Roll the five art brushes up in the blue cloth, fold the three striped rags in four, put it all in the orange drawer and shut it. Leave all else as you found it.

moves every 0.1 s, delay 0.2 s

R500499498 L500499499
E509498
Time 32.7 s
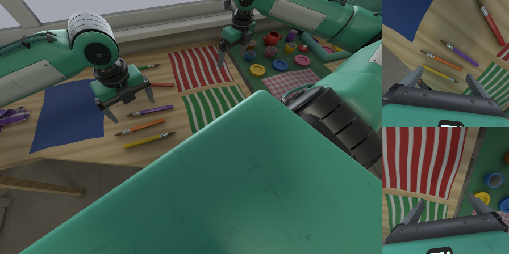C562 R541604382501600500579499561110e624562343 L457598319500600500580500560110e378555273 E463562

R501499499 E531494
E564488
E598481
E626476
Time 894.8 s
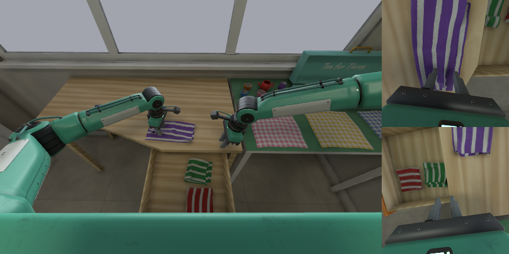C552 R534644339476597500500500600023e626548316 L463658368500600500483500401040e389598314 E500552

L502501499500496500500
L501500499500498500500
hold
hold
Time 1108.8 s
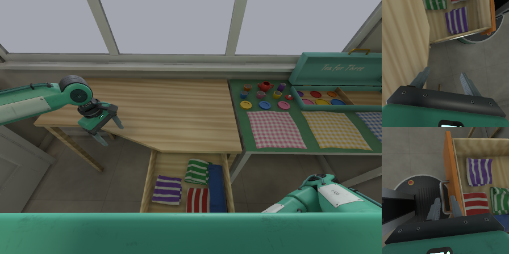C552 R499673257459589521500477597026e604635286 L424626339513599494458500409079e349558281 E500552

R496509497503503487500
R498506498502502491500
R500503499501501495500
hold
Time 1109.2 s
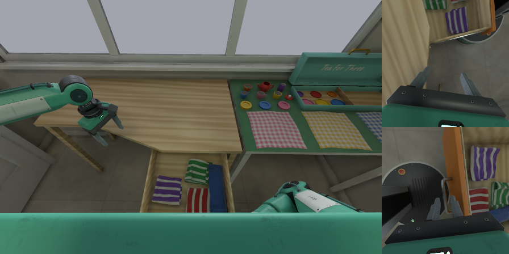C552 R497677256476594526499473596026e590642283 L424627339513599494458500409079e349558281 E500552

hold
R501500499
hold
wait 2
R501500499
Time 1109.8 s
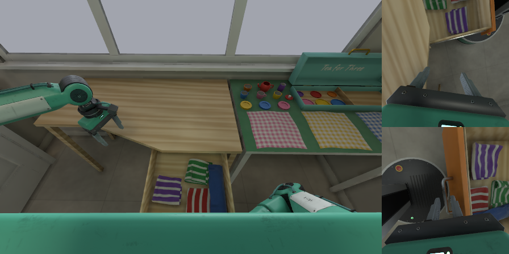C552 R497678256479594526499473596026e589643283 L424627339513599494458500409079e349558281 E500552

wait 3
R500503500500501498500
R499506501500502496500e491502502
R498509502500502494500
R498511503500502494500
R498513503500502493500
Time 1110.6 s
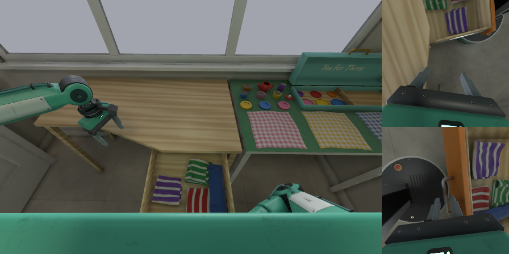C552 R497680256483595527500473596026e586644283 L424626339513599494458500409079e349558281 E500552

R498513503500502493500
R498512502499502493500
R499511502499502494500
R499508501500501495500
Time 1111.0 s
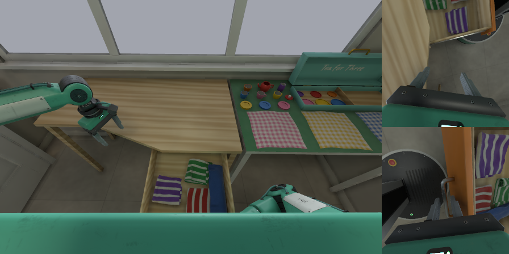C552 R495685258494596526499474596026e581645282 L424626339513599494458500409079e349558281 E500552

R499505501
R500502500500500499500
hold
hold
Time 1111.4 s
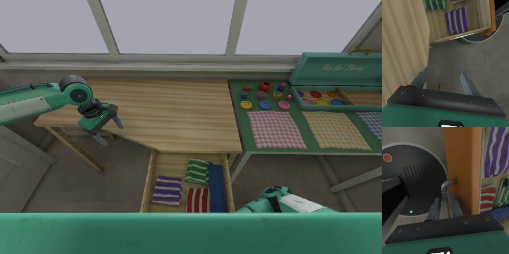C552 R495688258500597526499474597026e579646281 L424626339513599494458500409079e349558281 E500552

R501499500500500500491
hold
hold
hold
R500500499500500500492
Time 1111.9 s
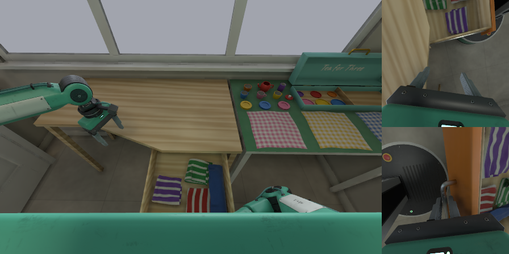C552 R495688258500597526499474597017e579646281 L424626339513599494458500409079e349558281 E500552

hold
R500500499500500500494
R500500499500500500494
R500500499500500500494
